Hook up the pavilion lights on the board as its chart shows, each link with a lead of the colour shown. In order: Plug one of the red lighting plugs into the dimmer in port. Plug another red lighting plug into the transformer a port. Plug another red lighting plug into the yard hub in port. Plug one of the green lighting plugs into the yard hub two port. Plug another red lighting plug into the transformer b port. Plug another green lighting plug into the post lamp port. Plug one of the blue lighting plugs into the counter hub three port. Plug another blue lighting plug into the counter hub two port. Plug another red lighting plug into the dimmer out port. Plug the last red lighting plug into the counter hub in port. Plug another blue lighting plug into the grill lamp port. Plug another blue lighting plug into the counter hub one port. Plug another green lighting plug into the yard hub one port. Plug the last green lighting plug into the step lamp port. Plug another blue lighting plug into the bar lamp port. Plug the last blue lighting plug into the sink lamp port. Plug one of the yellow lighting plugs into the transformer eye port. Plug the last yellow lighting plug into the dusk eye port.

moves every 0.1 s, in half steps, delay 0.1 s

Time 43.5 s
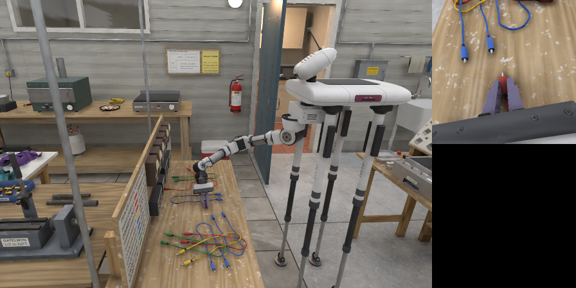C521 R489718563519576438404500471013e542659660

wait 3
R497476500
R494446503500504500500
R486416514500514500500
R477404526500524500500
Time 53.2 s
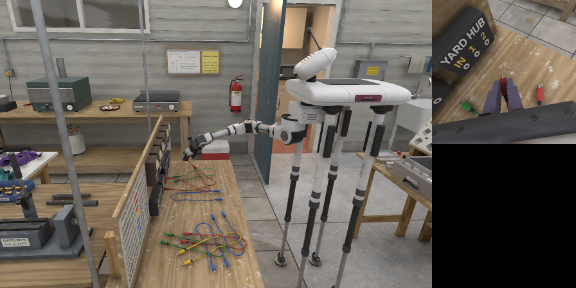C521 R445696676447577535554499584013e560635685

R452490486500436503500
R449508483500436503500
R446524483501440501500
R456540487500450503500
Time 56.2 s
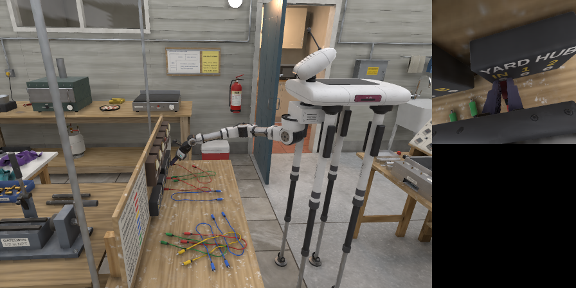C521 R424705670436577497495500600013e549642676

R486498500
R482500501
hold
hold
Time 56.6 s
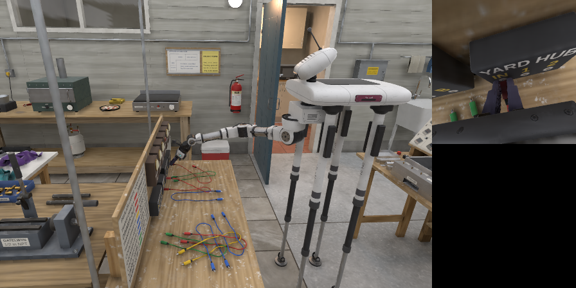C521 R423705670437578496494500600013e548642674

R483500500
R484500501
R492500500
R499500499501502504510
R500500500
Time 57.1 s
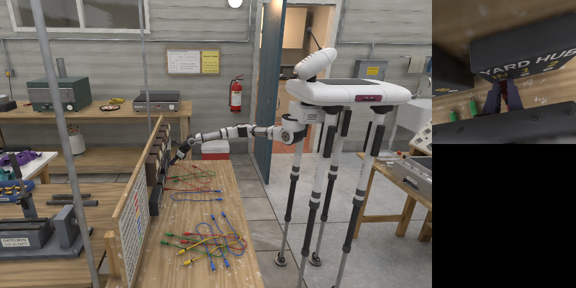C521 R423705670437577496495500600013e549642675

hold
hold
hold
hold
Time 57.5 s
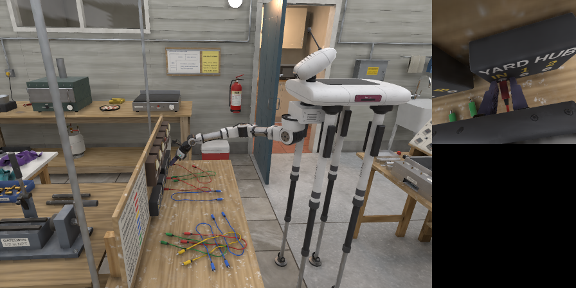C521 R423705671436577497495500600022e549642675

R501500499
R510500499
R518500501
R516498501
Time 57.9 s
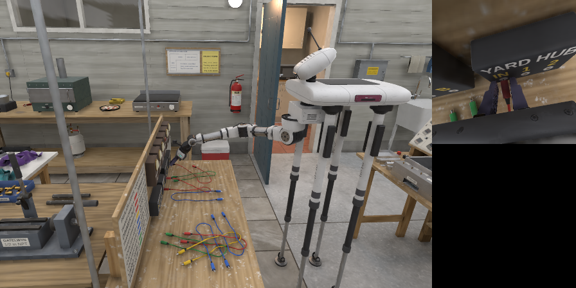C521 R425705670436577497495500600023e551641677

hold
hold
R501502501500500500478
hold
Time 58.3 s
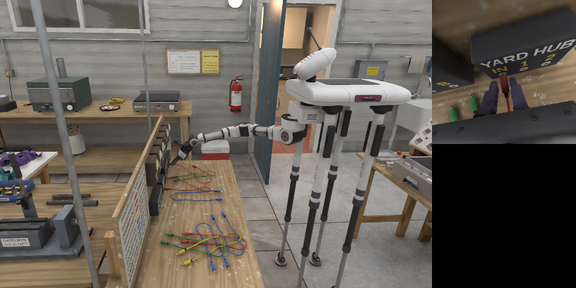C521 R426705670436577497495500600023e551641678

hold
hold
hold
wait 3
R492500500
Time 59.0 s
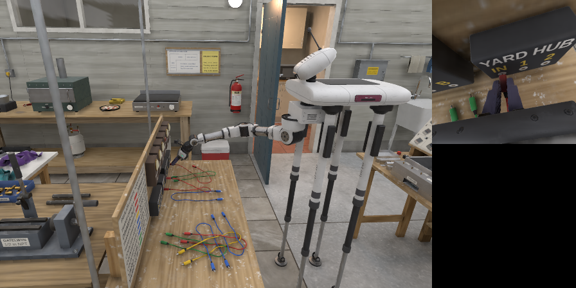C521 R426705671436577497495500600013e552641678

R486500500
R480502500
R477502500
R480502500
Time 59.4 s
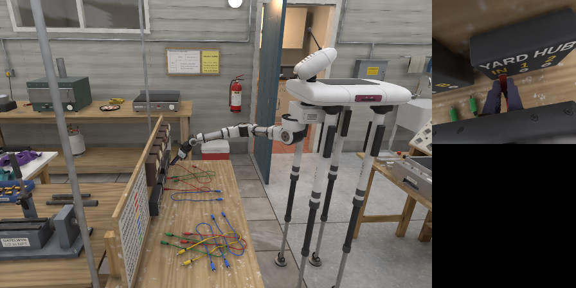C521 R425705671437578496494500600013e550641676

hold
hold
R492500500
R500498500
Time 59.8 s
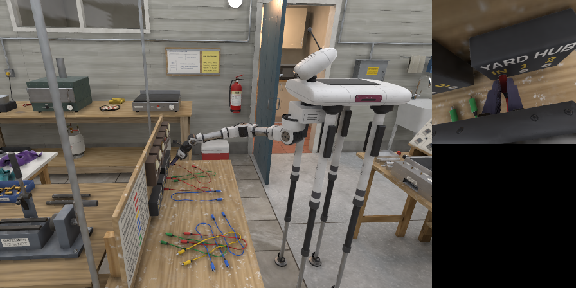C521 R425705671437578497495500600013e550641676

R503498500
hold
hold
R499498499499500501520
R496500499
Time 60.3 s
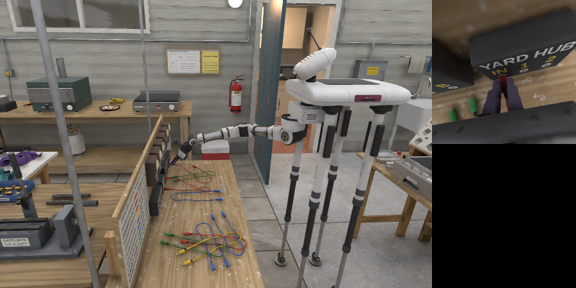C521 R425705671436577497495500600013e551641677

hold
R499496499
R513482499
R528460497
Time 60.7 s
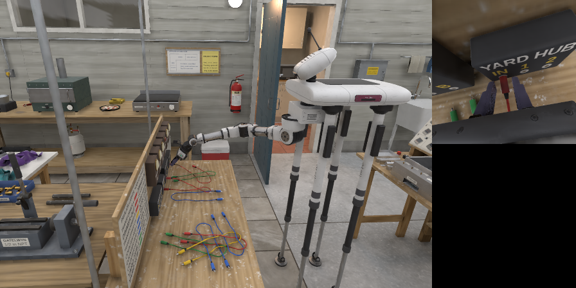C521 R425704670436577497495500600033e551641678

R544444484500498500500
R554446463
R559466443
R561494433500498497500
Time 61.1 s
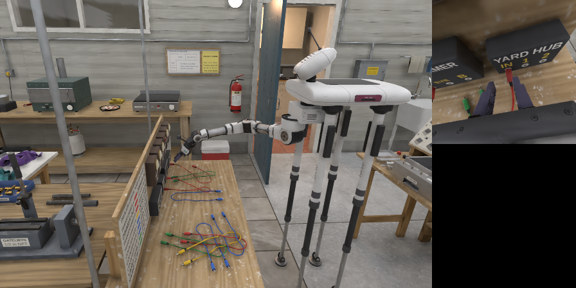C521 R434694666435576497495500600033e560634686

R549530433
R534556443499498499500
R523560458
R515546470
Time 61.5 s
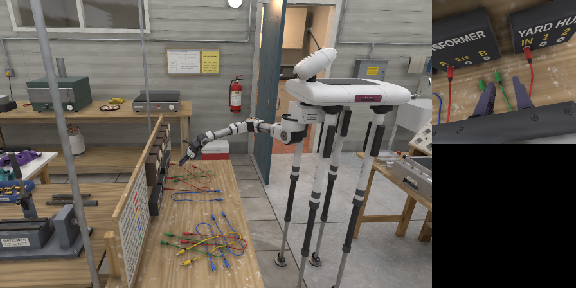C521 R443700653436577496494500600033e563638687

R508524483
R503510494
hold
hold
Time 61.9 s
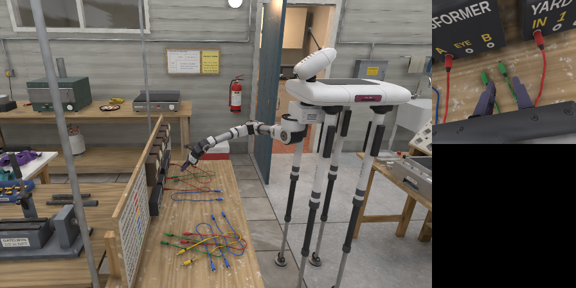C521 R445705650436577496494500600033e563640687

R482512499500492500500
R462524496501482501500
R443536494501476501500
R441540494500476500500
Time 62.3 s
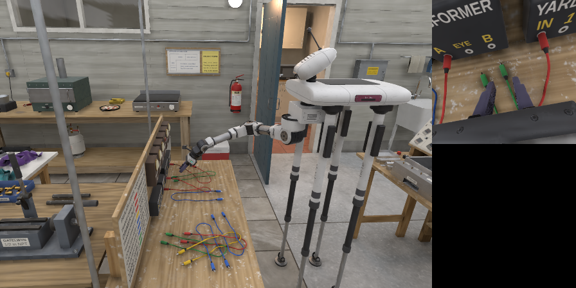C521 R440708650436577491485500599033e558641683

R453542496500482500500
R473538499
R490530499
R497518500
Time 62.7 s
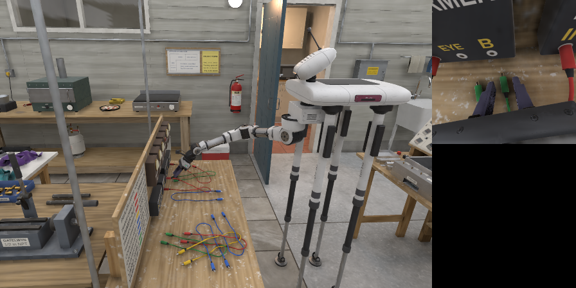C521 R432717649438577484475500597033e552646677

hold
hold
R500502500500500500468
hold
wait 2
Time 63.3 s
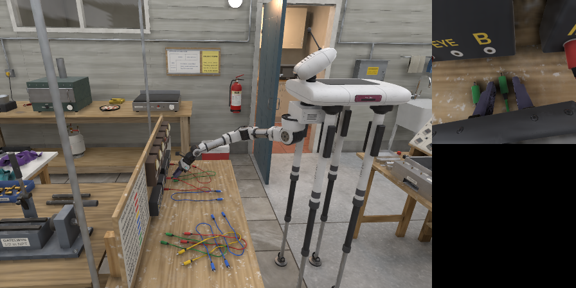C521 R432718649438577484475500597032e552647677

hold
hold
hold
hold
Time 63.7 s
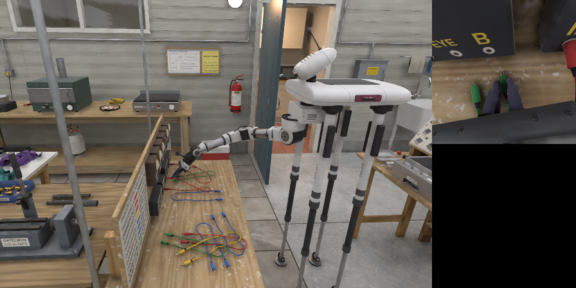C521 R432718649438577484475500597013e552647677

hold
hold
R501474501
R507446507
R526424525500502500500
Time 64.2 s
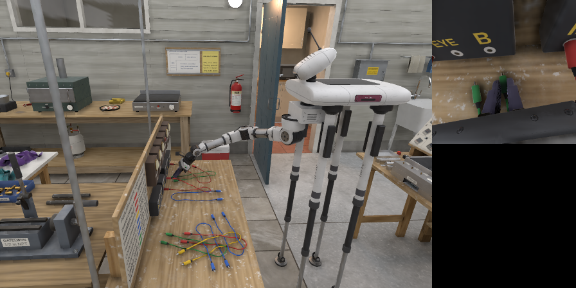C521 R432715649438577484475500597013e553644678

R544420541500504500500e547444547
R550418555500506500500
R543416559500508500500
R524412564499508499500
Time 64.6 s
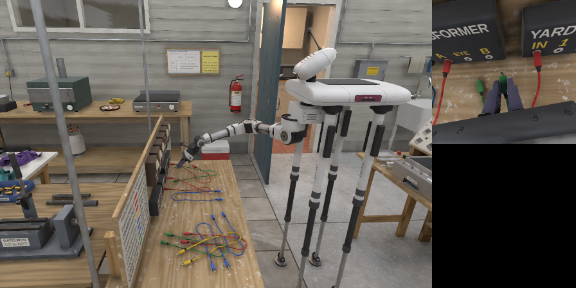C521 R440698658437576486479500598013e563633688

R510414566499508499500
R499438575500510500500
R496474581500512500500
R487524578500512500500
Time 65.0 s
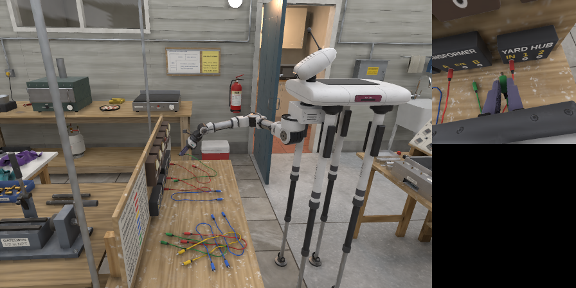C521 R442684672437577490485500599013e567627690

R478564571500510500500
R461582559501510501500
R449578554501508501500
R452562540501506501500
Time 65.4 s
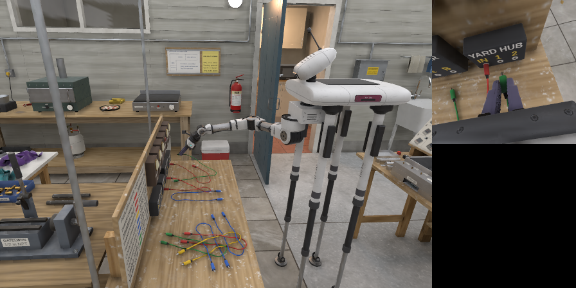C521 R436696686436577494492501600013e561637686

R462546530501506501500
R479524516
hold
R499500501
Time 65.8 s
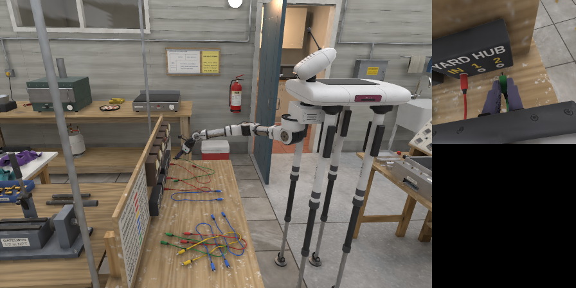C521 R430704691436576496495500600013e555641681

hold
hold
R492502497
R483502494
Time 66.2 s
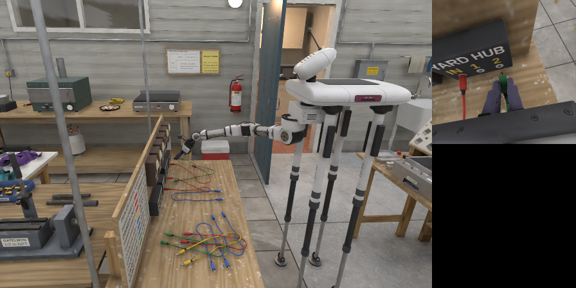C521 R430704691436576497495500600013e554641680

R480502494
R482502499
R482502499
R479502499
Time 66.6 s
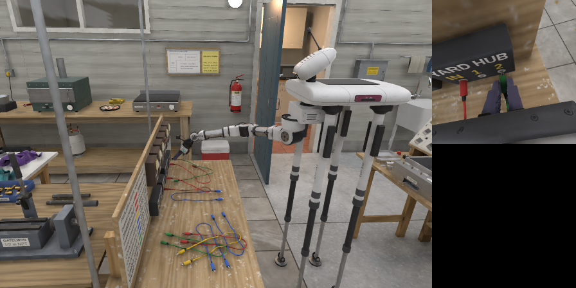C521 R426704690436577496495500600013e550642676

R476502499
R475504500
R477504500
hold
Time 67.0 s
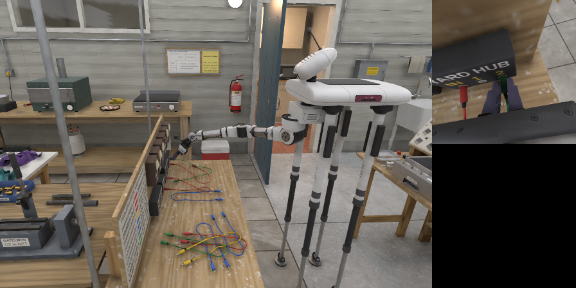C521 R424705690437577496494501600013e546642673

hold
hold
R492500500
R500498500
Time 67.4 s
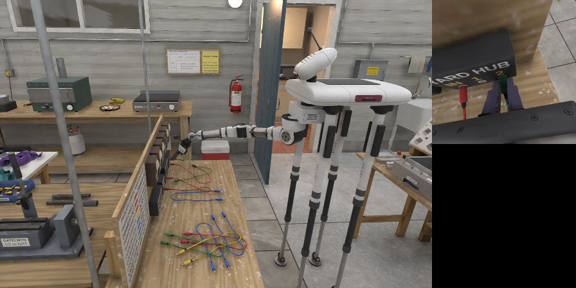C521 R424705690437577496494500600013e547642673

R503498500
hold
hold
R499498499500500500519
R497500500
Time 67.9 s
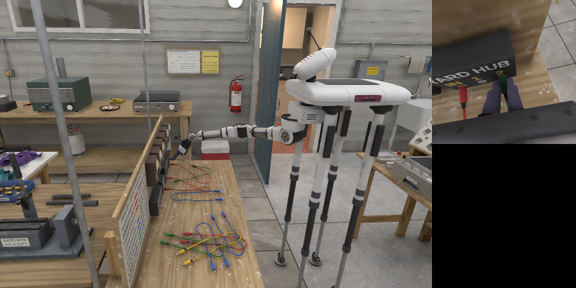C521 R424705690436577497495500600013e548642674

hold
R501498499
R514478500
R531456500500504500500
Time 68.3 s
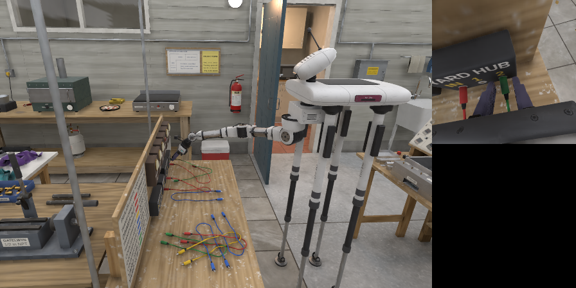C521 R424704690436577497495500600032e549641676

R554442497500516500500
R575448490499530499500
R595470487499540499500e584434558
R605492486499546499500
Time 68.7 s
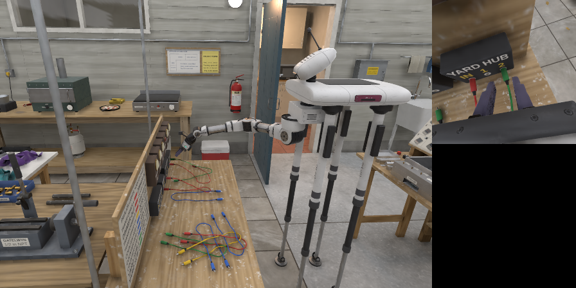C521 R436693689436577507510499600032e563628688

R609502484497548497500
R607506486497548497500
R603516487499546499500
R593530488499542499500
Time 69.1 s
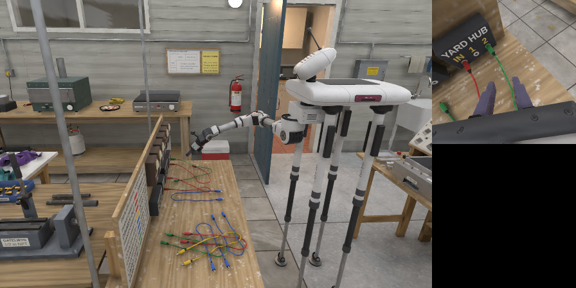C521 R458693687442577527542500591032e577625695

R568540491499532499500
R544542496500522500500
R521528499
hold
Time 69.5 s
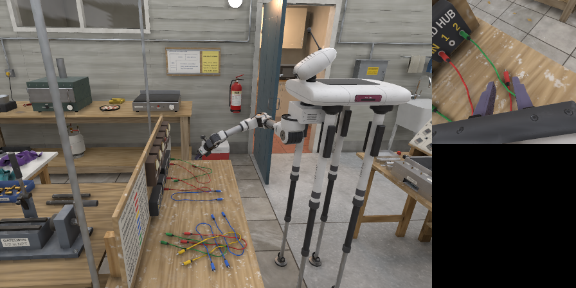C521 R471701685448576538560501580032e581631696

hold
hold
R487518507500502497489
R476538516500504497500
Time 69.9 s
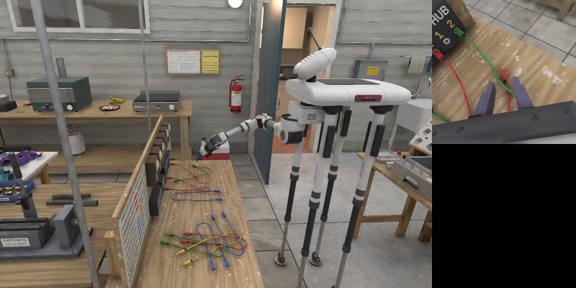C521 R470702686449577539560500580032e580631695

R466556523500506500500e465528485
R462560527
R470554521500504500500
R483544514500502500500
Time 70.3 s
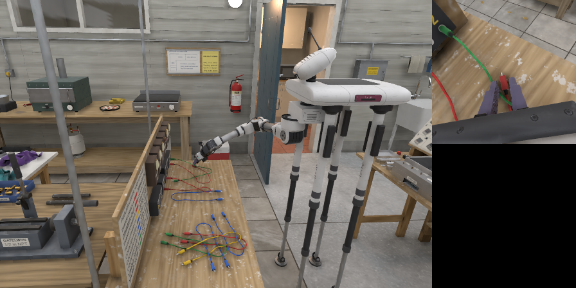C521 R464714690451577540563500578021e573638692

R492530506
R497520503
hold
R500512500500500500479
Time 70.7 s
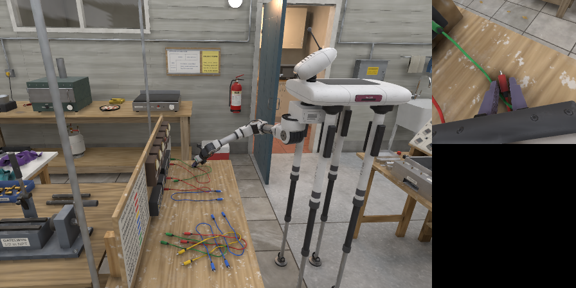C521 R463717691450576541563500578021e572640691

hold
hold
hold
hold
